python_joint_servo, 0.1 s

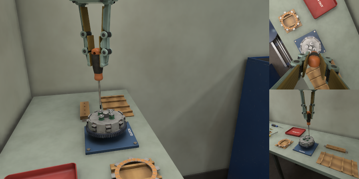R joints 1 34 96 0 51 -95, 819 -15 276, 0 0 -100, 100 8 0, 31. Torso joints 153. Base. Camera 429 524 395, 42 -85 -32, -90 -44 0
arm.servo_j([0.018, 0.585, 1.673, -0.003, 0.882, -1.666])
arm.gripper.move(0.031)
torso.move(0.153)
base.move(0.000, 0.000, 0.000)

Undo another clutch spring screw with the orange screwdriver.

arm.servo_j([0.018, 0.588, 1.667, 0.002, 0.887, -1.312])
arm.gripper.move(0.021)
